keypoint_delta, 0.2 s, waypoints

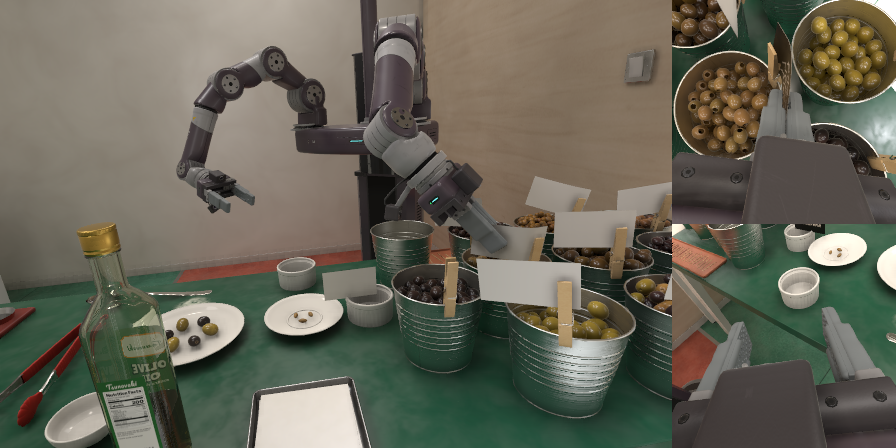R -273 209 945, 73 34 -59, -63 1 -78, 68. L 222 197 513, 64 73 -24, -51 17 -84, 5. Camera 376, -2 29 96, 100 7 0

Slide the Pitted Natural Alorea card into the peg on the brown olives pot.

R500500500 L500502500497501497502499504
